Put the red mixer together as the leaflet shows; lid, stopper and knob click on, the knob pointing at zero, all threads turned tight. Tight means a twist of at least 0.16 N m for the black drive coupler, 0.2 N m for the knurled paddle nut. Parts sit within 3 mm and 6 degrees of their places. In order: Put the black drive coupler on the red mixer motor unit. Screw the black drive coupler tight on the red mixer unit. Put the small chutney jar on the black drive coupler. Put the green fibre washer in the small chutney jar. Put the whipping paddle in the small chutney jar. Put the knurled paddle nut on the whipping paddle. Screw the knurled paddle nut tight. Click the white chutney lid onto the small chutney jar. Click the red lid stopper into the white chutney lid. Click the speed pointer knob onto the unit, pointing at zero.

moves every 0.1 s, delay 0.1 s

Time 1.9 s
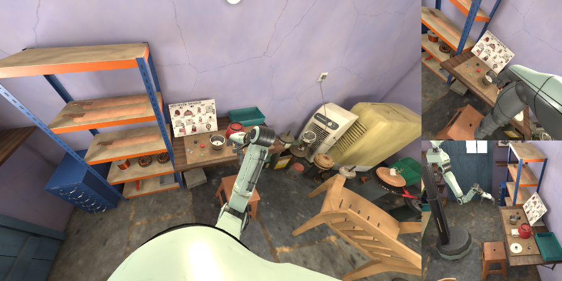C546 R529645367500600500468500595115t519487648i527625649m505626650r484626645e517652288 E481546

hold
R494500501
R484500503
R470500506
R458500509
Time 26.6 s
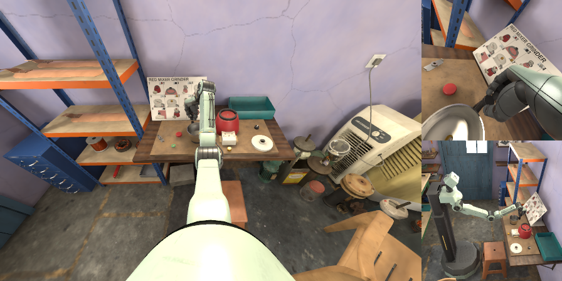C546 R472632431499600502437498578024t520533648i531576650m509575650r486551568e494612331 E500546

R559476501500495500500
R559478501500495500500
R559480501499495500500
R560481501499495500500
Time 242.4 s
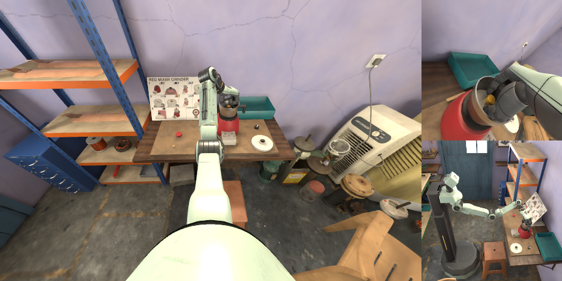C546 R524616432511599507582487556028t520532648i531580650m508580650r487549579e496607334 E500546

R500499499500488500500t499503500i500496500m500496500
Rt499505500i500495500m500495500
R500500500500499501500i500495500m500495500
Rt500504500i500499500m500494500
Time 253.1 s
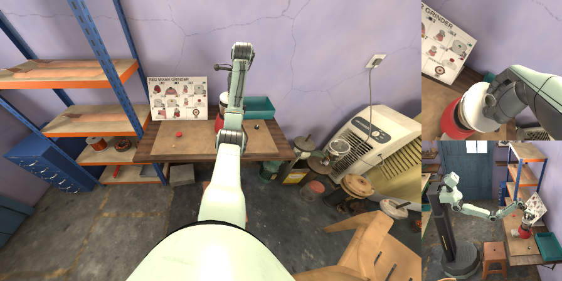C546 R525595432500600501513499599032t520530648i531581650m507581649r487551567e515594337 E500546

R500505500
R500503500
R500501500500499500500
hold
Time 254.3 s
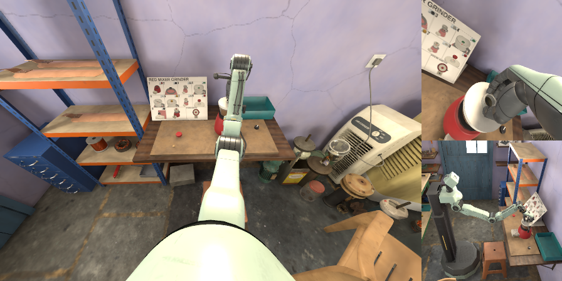C546 R525604432499600502512498599032t519530648i531581650m508581650r487552567e514600335 E500546

hold
Rt502535488i497482494m500483493
R500504500t503537487i497481494m500482493
R500508500i497480494m499481493
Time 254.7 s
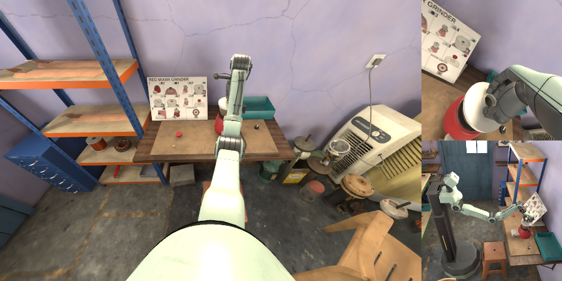C546 R525604432499600502512498599032t519530648i531580650m508581650r487552567e514601335 E500546

R500512500t503538486
R500516500
hold
Rt505537486m500480492
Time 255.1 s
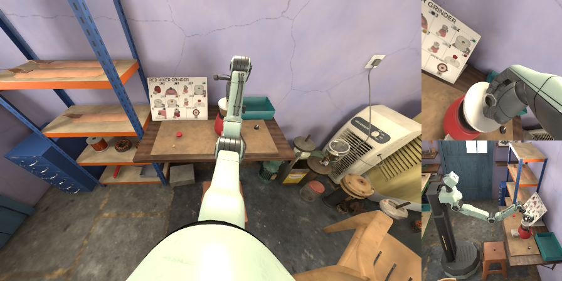C546 R525605433499600503512497599031t519531648i531581650m507581650r487552567e514602335 E500546

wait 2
R500510501
R500505501
R500500501
R500496500
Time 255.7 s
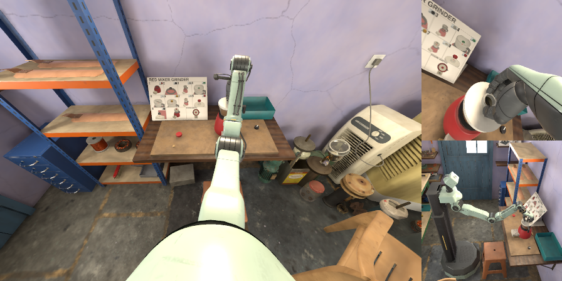C546 R525605433498600502512498599032t519530648i532581650m508581650r487552567e514601335 E500546

R500495500
hold
hold
hold
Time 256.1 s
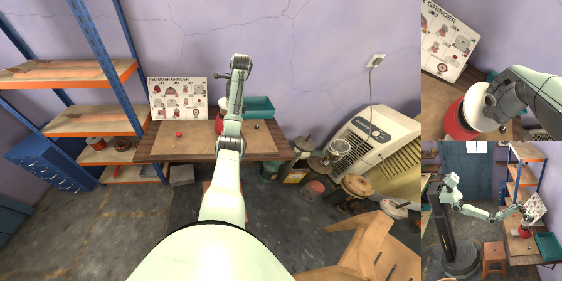C546 R525604432499600502512499599032t520530648i532581650m508581650r487552567e514600334 E500546

hold
R500500500500496500500
R500501499500492500500t502529491i498485496m499485495
R500500499t501510498i499495499m500495499
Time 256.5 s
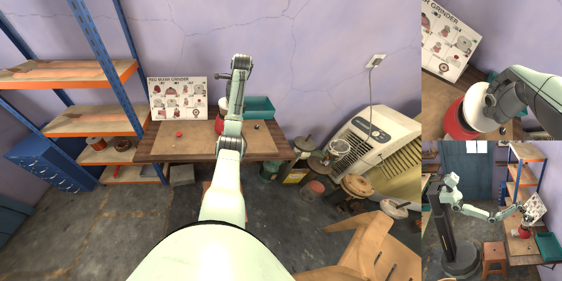C546 R525604432498600502508499600032t520530648i532581650m508581650r487552567e515600334 E500546

Rt500499500i500501500m500501500
hold
Ri500501500
Rt500501500i500501500m500501500
Rt500498500i500503500m500503500
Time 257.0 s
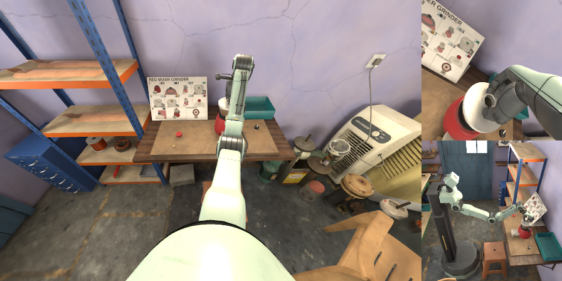C546 R525604432498600502505498600037t520527648i532583650m508583650r487552567e515600334 E500546

Rt500497500i500504500m500505500
Rt500497499i500503500m500503500
Rt500499500r500499503
R500499500t500499500i499502500m500501500r500497507
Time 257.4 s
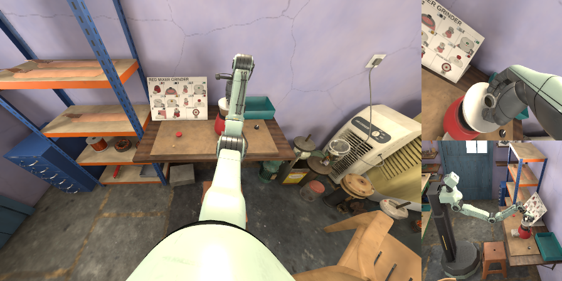C546 R525604432498600502505498600043t520524648i532586650m508587650r487552567e515600335 E500546

R500492500t500496501i499505500m500505500r500497508
R500485500i499505500r500498508
R500483500m500504500r500500505
R500485500r500500504
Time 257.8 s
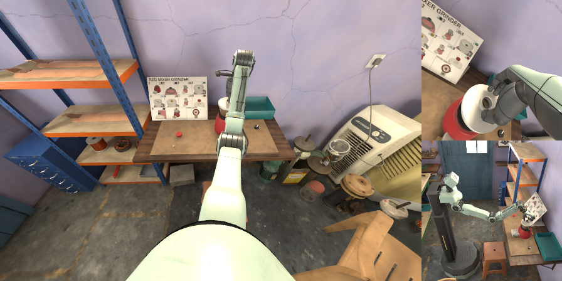C546 R525600433498600502505498600051t520521649i531591650m508591650r487548577e516598335 E500546

R500490499
R500493500
hold
R500499500
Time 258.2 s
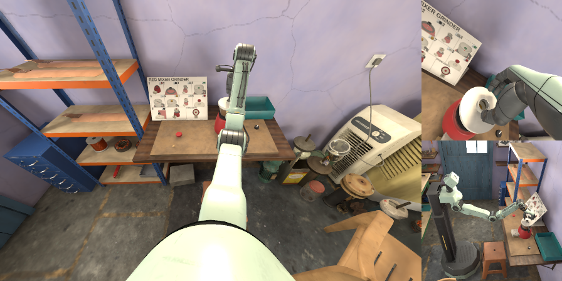C546 R525596432498600502505498600053t520520649i531592650m508592650r487548580e516594336 E500546

hold
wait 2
R490502498500499500500t500503500i500498500m500498500
R478506495t500508499i500496499m500496499r500500498
R465510492500499499500t500503500i500498500m500498500r499500500
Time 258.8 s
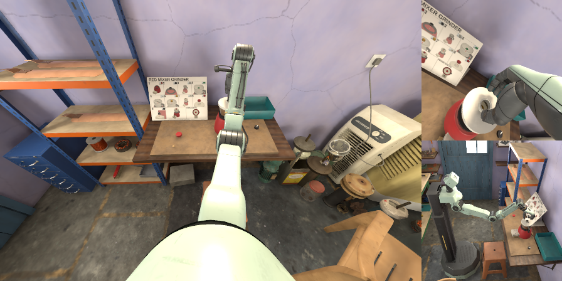C546 R522596432498600502505498600050t520522649i531591650m508591650r487548580e515595337 E500546

R455513490500498499500t500499500r500500501
R449516489500498500500r500500501
R447517489499498500500t500498500
R447520488499498500500
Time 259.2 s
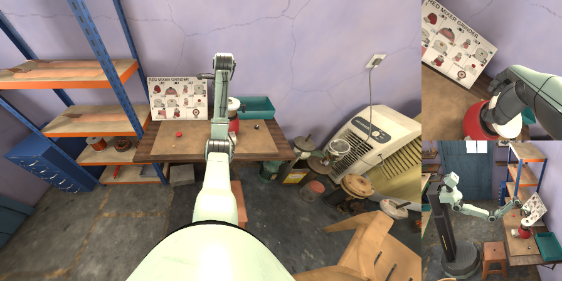C546 R502603427499600502502498600048t519523649i531590650m508590650r486548580e504604335 E500546

R448524489500498500500
R452529490500498500500
R455532490
R456536490499498500500
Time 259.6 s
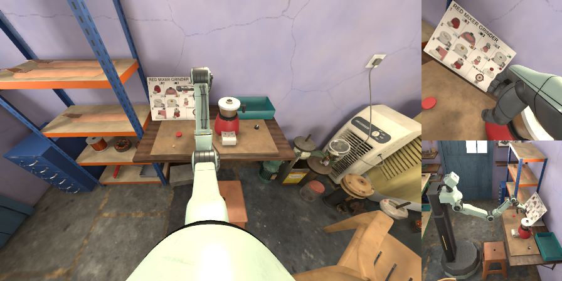C546 R479614423499600502500498600048t519522649i531590650m508590650r486548580e491615330 E500546

R457539491
R458540491500498500500
R459539491
R462537491500499500500
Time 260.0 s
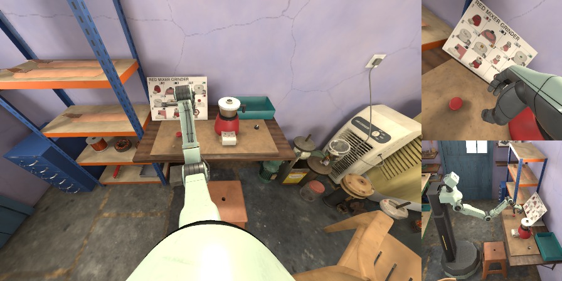C546 R460631419500600502497498600048t519522649i531589650m508590650r486548580e481625322 E500546

R467534492500499500500
R477529494500499500500
R487524497
R494521499
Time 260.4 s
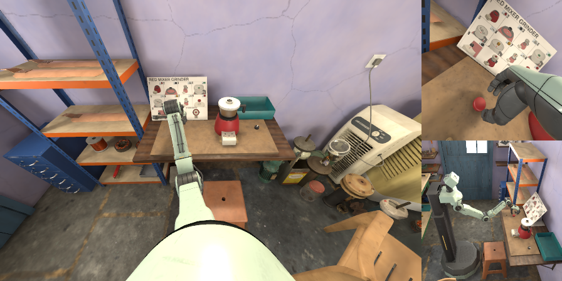C546 R447646416500600501496499600048t519522649i531589650m508590650r486548580e475632315 E500546

R497520499
R499515499
R500509500
R500506500
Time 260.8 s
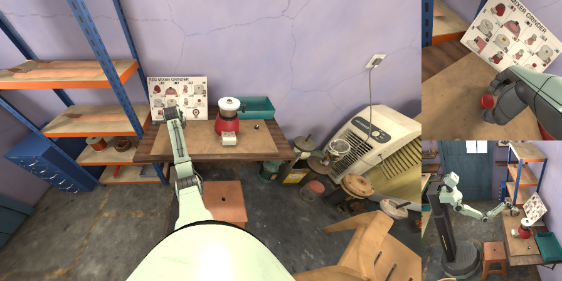C546 R446653415500600501496499600048t519522649i531589650m508590650r486548580e474635312 E500546

R500503500
hold
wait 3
R499500499t500502500i500497500m500497500
Rt500506500i500494500m500494500
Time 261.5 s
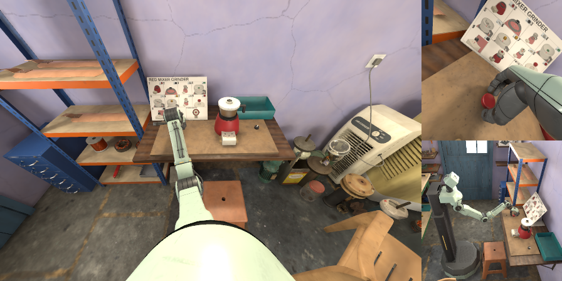C546 R446655415500600502496498600048t519522649i531589650m508590650r486548580e474636311 E500546

R499500500t500509500i500491500m500491500
Rt500511500i500490500m500490500
Rt500511500i500494500m500494500
Rt500502499i500497499m500498499
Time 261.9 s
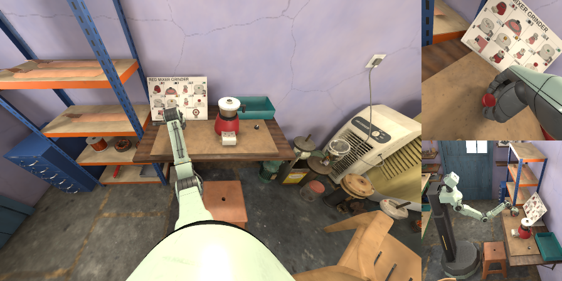C546 R445655415500600502496498600034t519529649i531582651m508581651r486548580e474636311 E500546

Rt501508497i499495498m500496497r500500498
Rt502514496i499492498m500493497r500500496
R500498500t502517496i499492498
R500489500m499493498r500500496
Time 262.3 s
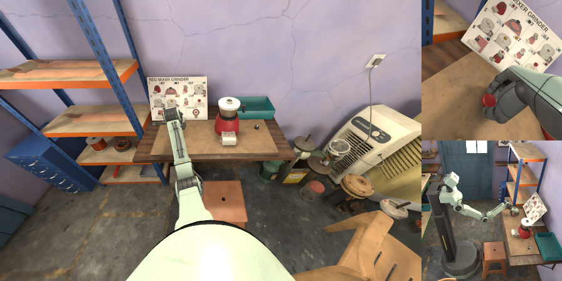C546 R445655415500600501496499600033t519529649i531581650m508580650r486548577e474636311 E500546

R502480500i499491498r500500497
R507474501r500500497
R513471503r500501497
R524467506500501500500
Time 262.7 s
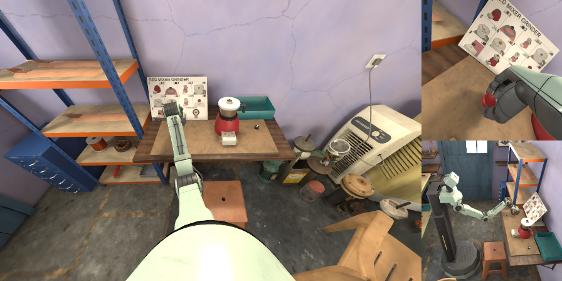C546 R448645416500600502496498600032t519529649i531581650m508580650r487548573e474633313 E500546

R535464508500503500500r500501497
R540460509500503500500
R541460509499502500500r500501497
R541460509499502500500
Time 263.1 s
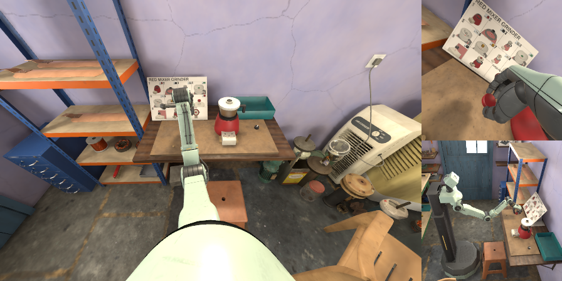C546 R463629419500600502499498600032t519529649i531581650m508580650r486550570e480627320 E500546

R542460509500503500500
R543462509500503500500r500501499
R544465510500503499500
R546468511500503499500
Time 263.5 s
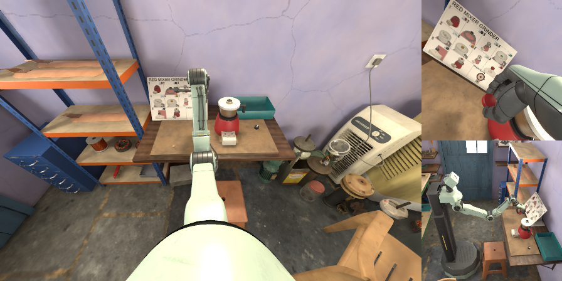C546 R482612423500600502503498600032t519529649i531581650m508580650r486551568e489616329 E500546

R548471511500503500500
R551475511500503500500
R552477511500504500500
R551478511501504500500
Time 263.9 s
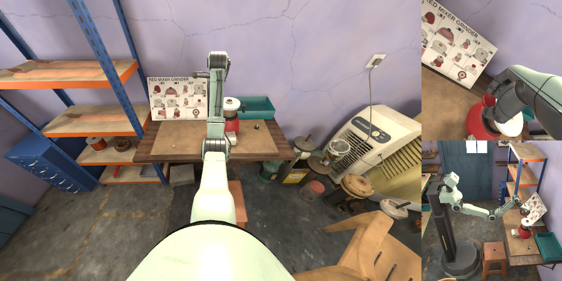C546 R504600428500600501508499600032t519529649i531581650m508580650r486551567e501604335 E500546

R547479510501503500500
R537486508
R525493505501502499500
R512500503
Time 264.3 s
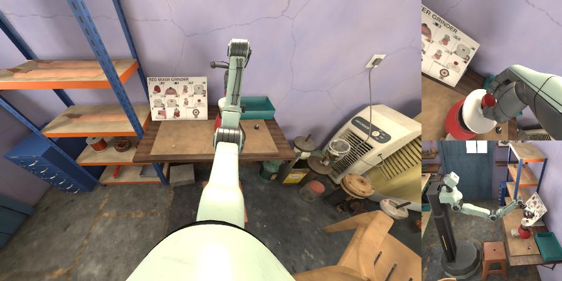C546 R523592432500600501512499599032t519529649i531581650m508580650r486551567e512593338 E500546

R503504501
R500505500500500500500
hold
hold
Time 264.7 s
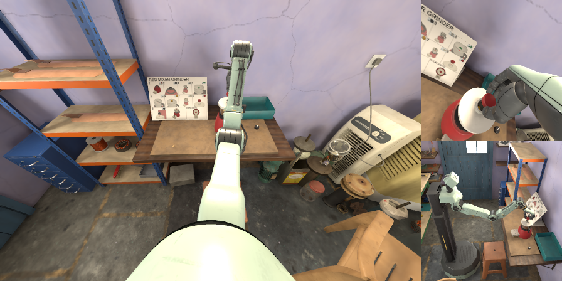C546 R525593432500600501513498599032t519529649i531581650m508580650r486551567e514593337 E500546

R500500500
hold
hold
R500507500
R500513499
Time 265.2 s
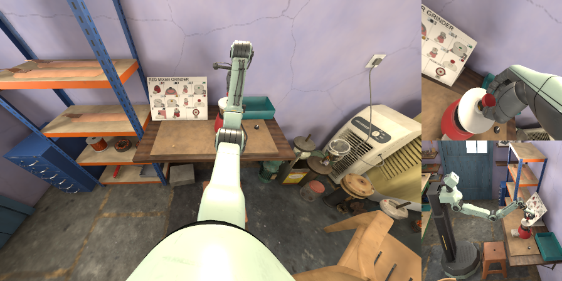C546 R525594433500600502513498599032t519529649i531581650m508580650r486551567e514593337 E500546

R500514500
R500512500
R500510500
R500509499
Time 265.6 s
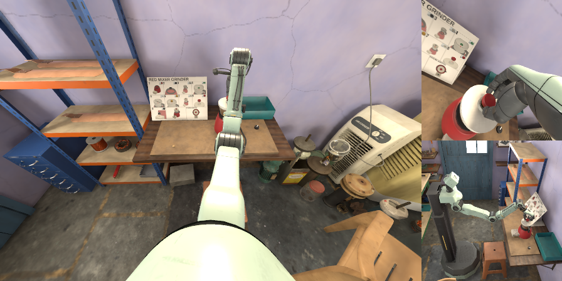C546 R525600432500600502513498599032t519529649i531581650m508580650r486551567e514597336 E500546

hold
hold
R500499500
hold
R500501500t502520495i498489497m500492498
